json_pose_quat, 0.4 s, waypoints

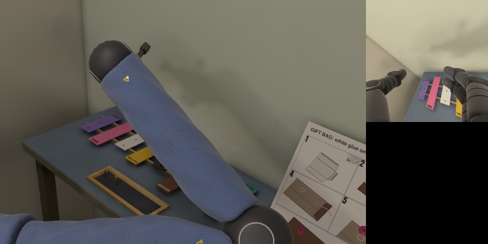R 601 67 261, 52 75 -41, 49 -66 -57, 88, tips 0 -61 177, 15 49 178, -15 49 178. Base. Camera 90 -1007 775, 46 74 -48, 86 -51 4
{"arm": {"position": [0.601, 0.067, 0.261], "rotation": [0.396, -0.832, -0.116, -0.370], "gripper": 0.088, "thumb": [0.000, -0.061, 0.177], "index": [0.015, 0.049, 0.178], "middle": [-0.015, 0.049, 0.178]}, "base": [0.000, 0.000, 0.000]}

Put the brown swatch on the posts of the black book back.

{"arm": {"position": [0.619, 0.050, 0.245], "rotation": [0.387, -0.870, 0.021, -0.306], "gripper": 0.064, "thumb": [0.000, -0.045, 0.177], "index": [0.015, 0.038, 0.178], "middle": [-0.015, 0.038, 0.178]}}
